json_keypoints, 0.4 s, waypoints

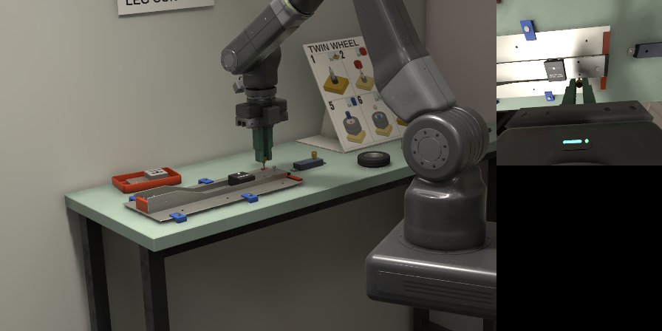R 506 -165 69, 0 0 -100, -42 -91 0, 11. Camera -296 1410 535, 45 -85 -27, -89 -46 -5
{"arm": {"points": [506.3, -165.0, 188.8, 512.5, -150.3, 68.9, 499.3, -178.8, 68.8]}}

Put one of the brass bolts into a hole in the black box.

{"arm": {"points": [507.1, -166.8, 186.8, 511.1, -157.2, 66.9, 502.6, -175.3, 66.8]}}
